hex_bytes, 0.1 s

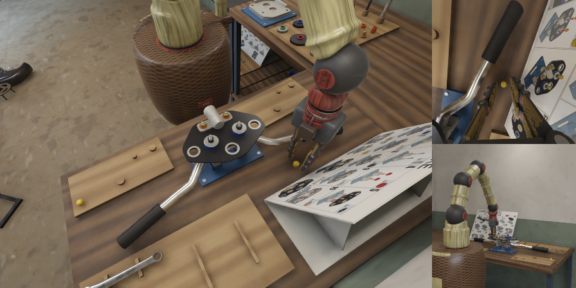R 188 529 319, 0 100 0, 73 0 -69, 32. Camera 1422, -6 82 57, 100 7 0

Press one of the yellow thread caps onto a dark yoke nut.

80280380B800800800C1A
